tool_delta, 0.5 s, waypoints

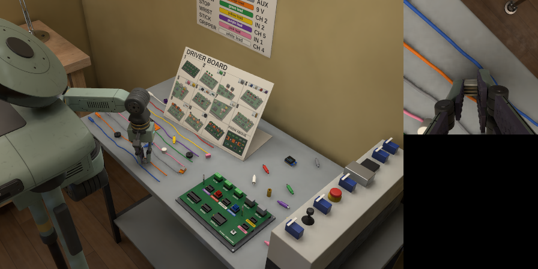R -209 970 1050, 0 100 0, -99 0 10, 14. Base. Camera 995, 0 63 77, 100 0 0

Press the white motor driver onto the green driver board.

R522463445500500491492 B500500500
